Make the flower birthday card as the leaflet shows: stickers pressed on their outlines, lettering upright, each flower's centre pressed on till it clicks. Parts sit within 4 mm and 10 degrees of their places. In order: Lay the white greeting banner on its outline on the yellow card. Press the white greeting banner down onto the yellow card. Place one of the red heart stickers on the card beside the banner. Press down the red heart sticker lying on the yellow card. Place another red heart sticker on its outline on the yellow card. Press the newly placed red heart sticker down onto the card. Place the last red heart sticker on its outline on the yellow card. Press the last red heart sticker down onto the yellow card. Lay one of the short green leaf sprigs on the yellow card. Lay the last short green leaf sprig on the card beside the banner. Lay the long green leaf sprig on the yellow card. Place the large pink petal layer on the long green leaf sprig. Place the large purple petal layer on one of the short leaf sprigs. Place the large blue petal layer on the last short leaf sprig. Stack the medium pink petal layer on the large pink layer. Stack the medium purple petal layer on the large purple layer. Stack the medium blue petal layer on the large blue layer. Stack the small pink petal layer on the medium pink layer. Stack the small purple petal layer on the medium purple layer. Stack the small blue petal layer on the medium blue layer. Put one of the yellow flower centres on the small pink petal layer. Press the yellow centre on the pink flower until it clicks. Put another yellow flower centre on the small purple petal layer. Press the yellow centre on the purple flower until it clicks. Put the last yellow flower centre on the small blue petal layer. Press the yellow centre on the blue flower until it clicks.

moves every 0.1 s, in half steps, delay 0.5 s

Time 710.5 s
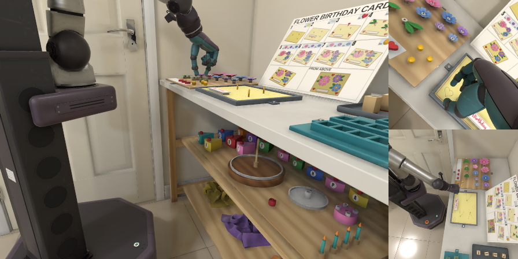C518 R503514462494600508577500563015t515526624i516568625m507543573r490540565l479539559e418410424

R465522605499462493500
R472530584498468495500
R477530562500476496500
R488522538
R495510517501494498500
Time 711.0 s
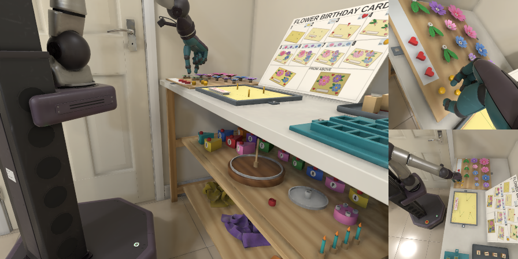C518 R495514488497600501553501585017t515525624i515569626m507543574r490540566l478539560e423411426

R498502505
hold
hold
hold
hold
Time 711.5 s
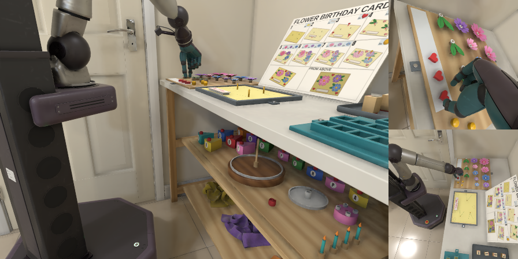C518 R491520501500600500538500592017t515524624i515569626m507543574r490540566l478539560e432413428

hold
R500498496
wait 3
R499506493
R499514488500498500500
R499520488
R501524494
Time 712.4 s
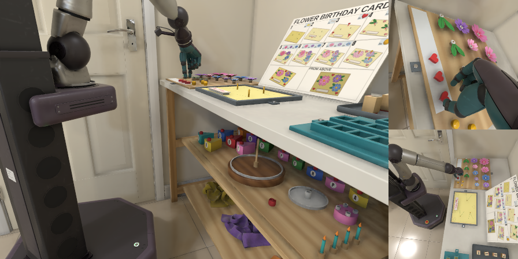C518 R491520501500600500538500593017t515524624i515569626m507543574r490540566l478539560e432413428

R499522497
R498520499
hold
hold
hold
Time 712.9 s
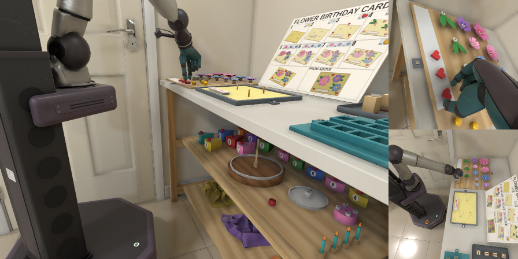C518 R491522500500600500537500593017t515524624i515569626m507543574r490540566l478539560e434414427

hold
Rt500505500i501493500
hold
Rt500505500i501492499
Rt500504500i500497499
Rt500502499i500496499
Rt500503499i500495499m500500499r500500498l501500499
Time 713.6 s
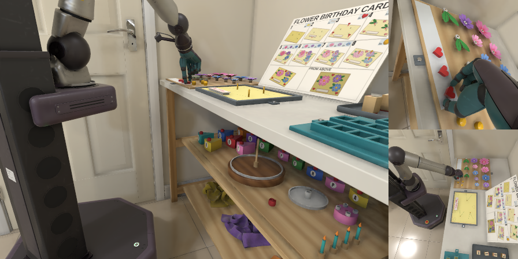C518 R491525500500600500537500593017t515525624i515569626m507543574r490540566l478539560e436415427

Rt500502499m500500498l501500498
Rm500500497r500500497
Rl500501498
hold
hold
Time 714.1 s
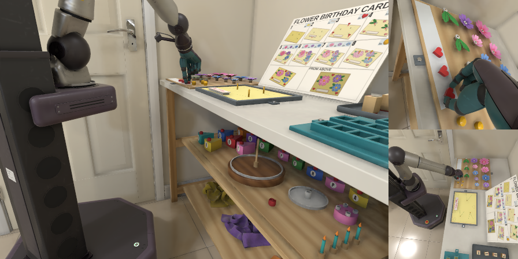C518 R491525500500600500537500593010t515529624i515564626m507543574r490540566l478539560e436415427

R501496498
R501490498
R501478498
R500468496
R505458485
R512454468
R524456445
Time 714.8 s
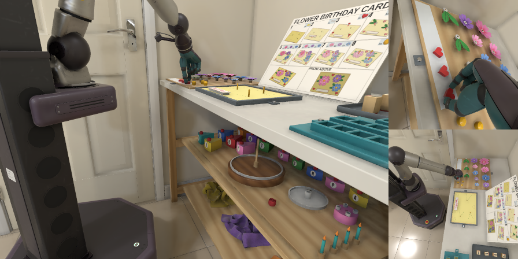C518 R491525500500600500537500593010t515528624i515562626m507543571r490540563l479540557e436415427

R535464426
R543476407
R549488395
R551496389
R551502389e519512458
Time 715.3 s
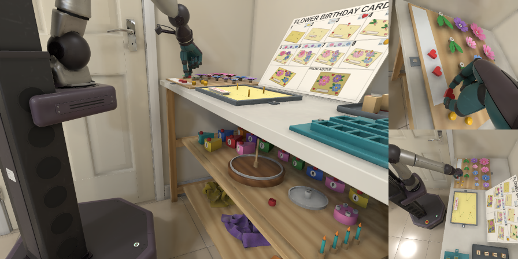C518 R493517495500600500537500593010t515528624i515562626m507543571r490540563l479540557e429413425

R549516395
R545530404
R536538422
R526536441
R515524465
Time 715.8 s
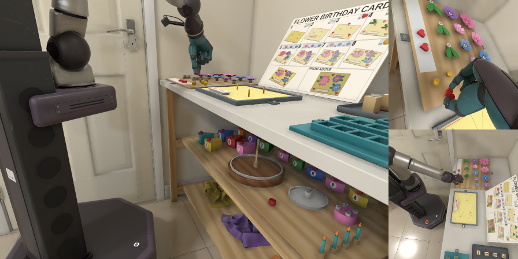C518 R503514473500600500537500593010t515528624i515562626m507543571r490540563l479540557e428413419

hold
hold
R498500499
hold
hold
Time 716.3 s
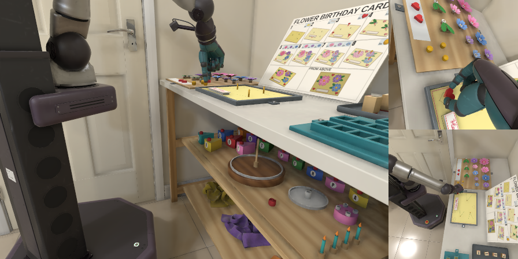C518 R510520458500600500537500593010t515528624i515562626m507543571r490540563l479540557e435417411

hold
hold
R499500502
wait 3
R498504504
R498510505
R498516505
R497518501
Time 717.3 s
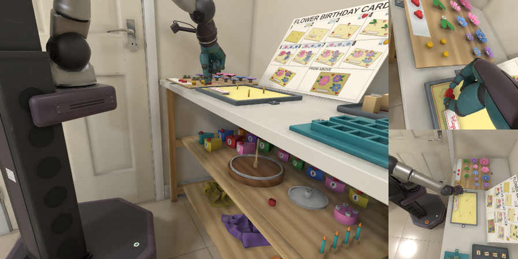C518 R511521457500600500537500593010t515528624i515562626m507543571r490540563l479540557e435417410

R498516499
R498512499
hold
hold
hold
Rt500503500i500498500m500500499
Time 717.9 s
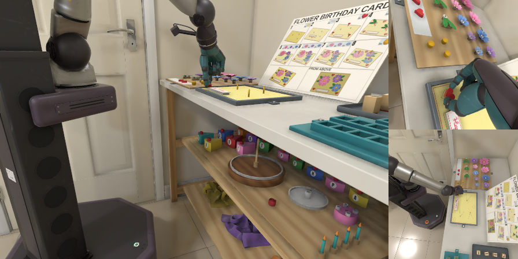C518 R511524458500600500537500593010t515528624i515562626m507543571r490540563l479540557e437418410

Rt500501500i500499500m500500499
Rt500499500i500501500m500500501
Rt500497500i500503500m500500501
Rt500495500i500505500
hold
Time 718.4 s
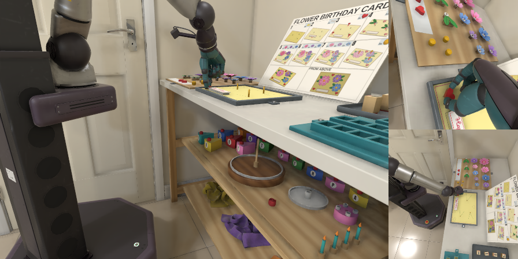C518 R510525458500600500537500593010t515528624i515562626m507543571r490540563l479540557e438419409

Rt500499500
Ri499502500
hold
hold
hold
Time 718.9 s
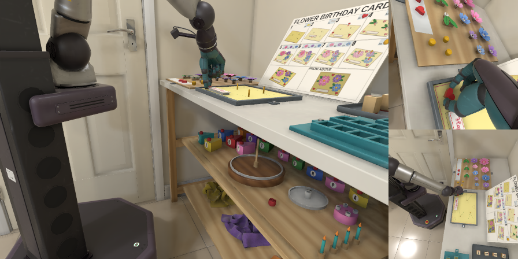C518 R510525458500600500537500593016t515524625i515566626m507543571r490540563l479540557e438419409

Ri500501499
R500498500
R500492500i500502500r500500501l500500501
R498486499m500500502r500500502
R497484492t500501500l500500502
R494486484r500500502
R490490474i500499500m499500501
R487494466l500499501
R487500470
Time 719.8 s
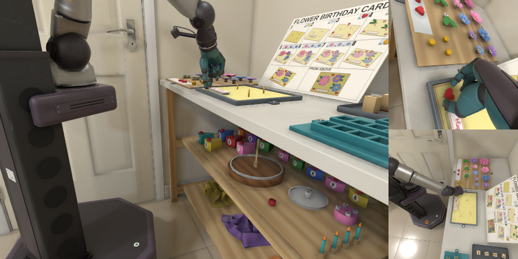C518 R511524458500600500537500593018t515524625i515570625m507543572r490540564l478540557e437418410

R491506481l501499501
R495510491
R499510497
hold
hold
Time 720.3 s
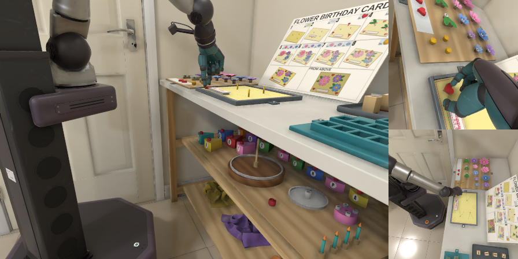C518 R509522453500600500537500593017t515524625i515569626m506543573r490540566l478539559e434417409

hold
R499500497
R499490497
R498478499
R498466504
R492458518
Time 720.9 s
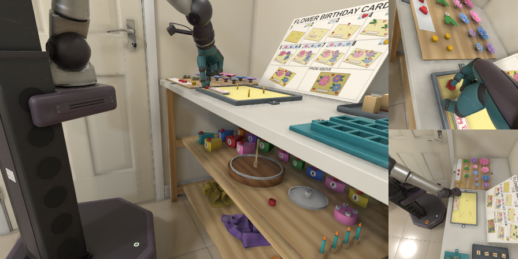C518 R508523452500600501537499593017t515524625i515569625m506543574r490540566l479539560e434417408

R486454537
R476464564
R467480584
R460492605
R457496619500502500500
R453498626
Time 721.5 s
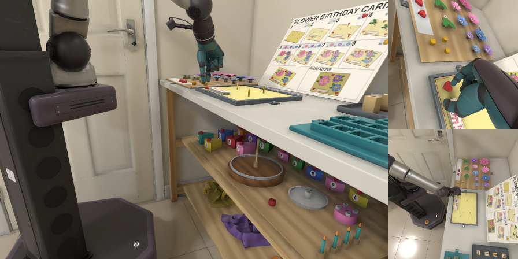C518 R508517453500600500537500593017t515524625i515569626m506543574r490540566l479539560e429415412

R452498625
R452500625
R453500626
R457510619
R460522607
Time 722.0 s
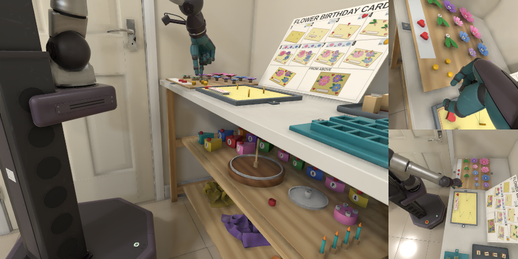C518 R501514474500600500538500593017t515524625i515569626m506543574r490540566l479539560e426412420

R466530588
R474530565
R485520539
hold
hold
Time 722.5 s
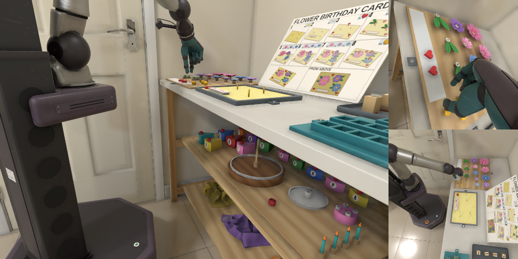C518 R491515500500600499538501593017t515524625i515569626m506543574r490540566l479539560e429413428

R498500499
hold
hold
hold
hold
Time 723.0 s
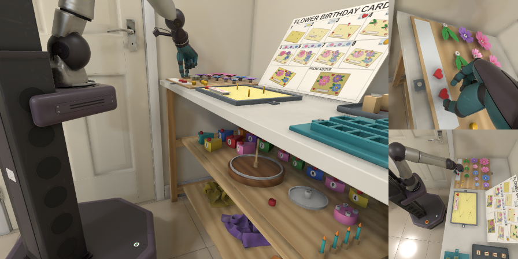C518 R487520511500600500538500593017t515524625i515569626m506543574r490540566l479539560e433414433

R501498498
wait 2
R497506497
R495512496500498500500
R495520496
R497524497
R498524499
R500518500
hold
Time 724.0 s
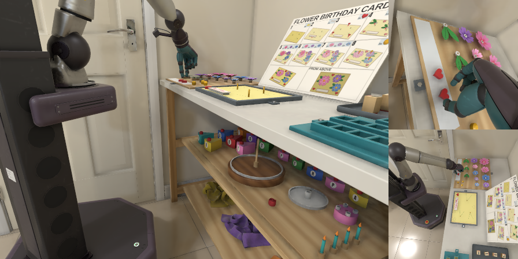C518 R487520511500600500538500593017t515524625i515569626m506543574r490540566l479539560e434414432

R499504497
hold
hold
hold
Rt500506500i500494500
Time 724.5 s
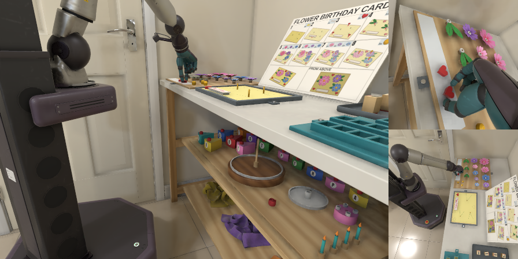C518 R487525511500600500537500593017t515524625i515569626m506543574r490540566l479539560e437416433

hold
Rt500505500i500494500
Rt500505500i500498500
Rt500501499i500496499
Rt501502499i501495499m500500499r500500499l500500498
Rt501503499i501493499m500500498r500500498
Ri501495499r500500497
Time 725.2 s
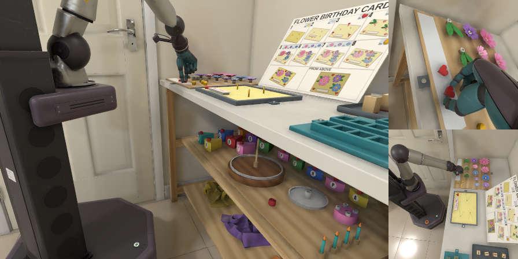C518 R487525511500600500537500593010t515529625i515566626m506543574r490540566l479539560e438416432

Rt500504499m500501498l500501498
hold
hold
R498494499
R498488499
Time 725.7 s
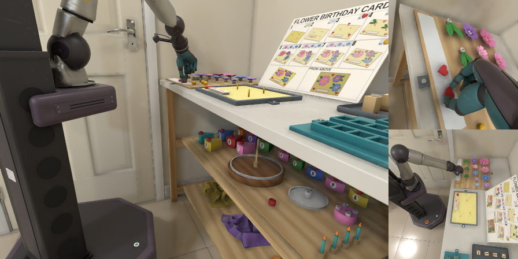C518 R487525511500600500537500593009t515530624i515563626m506543572r490540564l479539558e438416432

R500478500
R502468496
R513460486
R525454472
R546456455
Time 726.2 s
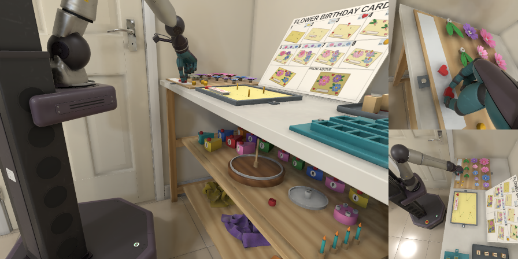C518 R487525511500600500537500593009t515529624i516563626m506544571r490540563l479540557e437415432

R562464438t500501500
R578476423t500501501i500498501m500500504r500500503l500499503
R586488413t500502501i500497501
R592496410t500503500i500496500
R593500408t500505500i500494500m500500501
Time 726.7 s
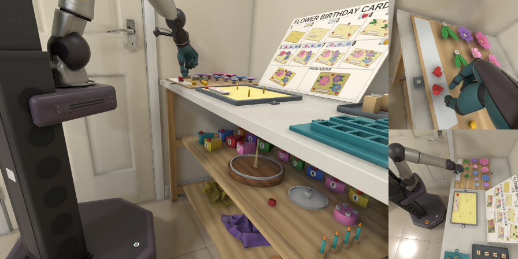C518 R489517508500600500537500593004t515533624i516560625m506544571r490540563l479540557e432414430

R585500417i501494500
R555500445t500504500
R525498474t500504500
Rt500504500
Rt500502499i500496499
